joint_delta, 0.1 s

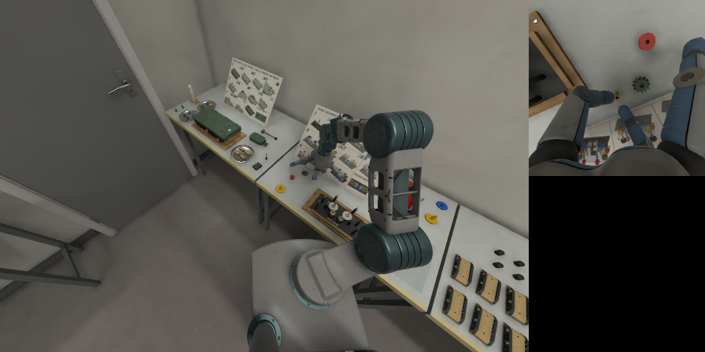R joints 75 -79 37 100 0 43 30, 510 -130 49, 0 0 -100, 90 -43 0, 16, tips 0 -19 157, 123 0 139, 0 16 157, -121 0 140. Torso joints 575. Base. Camera 12 158 757, 58 -4 -82, -7 -100 0

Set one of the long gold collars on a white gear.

R497504527502500471500502t500500500i501500499m500502501r497500498 B500500500
